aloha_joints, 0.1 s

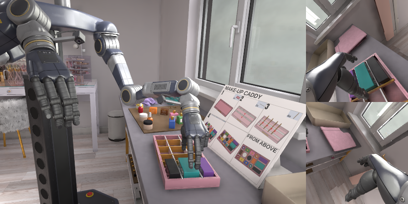R joints 81 68 -65 127 54 -100 48, 401 -332 1013, 0 0 -100, 94 -34 0, 96, tips 15 -12 123, 21 106 124, 4 106 125, -13 107 122, -28 104 102. L joints -17 46 2 53 25 -72 -44, 609 -32 822, 0 -2 -100, -55 84 -2, 96, tips 15 12 123, 24 -105 124, 7 -106 126, -10 -40 64, -21 -39 59. Torso joints 558. Base. Camera 762 -610 1143, -43 87 -24, 89 45 2
[-0.289, 0.810, 0.040, 0.933, 0.431, -1.255, -0.768, 1.00, 0.015, 0.012, 0.123, 0.024, -0.105, 0.124, 0.007, -0.106, 0.126, -0.010, -0.040, 0.064, -0.021, -0.039, 0.059, 1.410, 1.195, -1.140, 2.217, 0.942, -1.741, 0.846, 1.00, 0.015, -0.012, 0.123, 0.021, 0.106, 0.124, 0.004, 0.106, 0.125, -0.013, 0.107, 0.122, -0.028, 0.104, 0.102, 0.558, 0.000, 0.000, 0.000]

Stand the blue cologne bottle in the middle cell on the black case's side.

[-0.289, 0.811, 0.040, 0.931, 0.432, -1.254, -0.768, 1.00, 0.015, 0.012, 0.124, 0.024, -0.105, 0.125, 0.007, -0.106, 0.126, -0.010, -0.040, 0.066, -0.021, -0.039, 0.059, 1.410, 1.195, -1.140, 2.217, 0.942, -1.741, 0.846, 1.00, 0.015, -0.012, 0.123, 0.021, 0.106, 0.124, 0.004, 0.106, 0.125, -0.013, 0.107, 0.122, -0.028, 0.104, 0.102, 0.558, 0.000, 0.000, 0.000]
